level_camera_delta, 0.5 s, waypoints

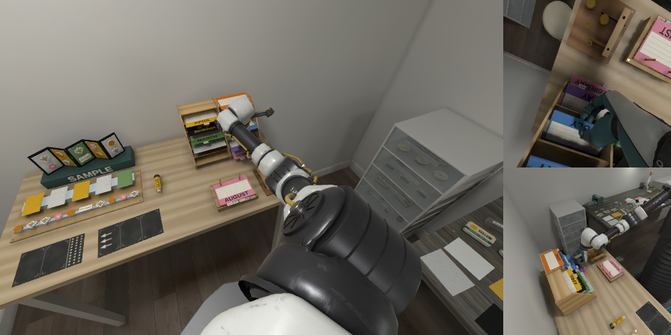R -37 584 742, -13 47 87, 7 88 -47, 12, tips 15 33 124, 24 60 125, 6 61 125, -10 40 66, -21 39 59. Base. Head -55 48. Camera 710, 0 74 67, 100 0 0

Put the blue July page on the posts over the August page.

R497500507500500500495t500504500i499496500m500495500r500500500l500500500 B500500500
